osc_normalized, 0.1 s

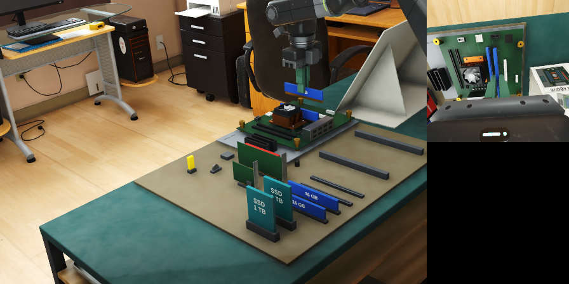R 705 -168 115, 0 1 -100, -1 -100 -1, 5. Base. Camera -230 970 670, 69 -58 -43, -68 -73 -10

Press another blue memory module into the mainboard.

[0.000, -0.001, -0.063, 0.000, 0.000, 0.000, 0.99, 0.000, 0.000, 0.000]
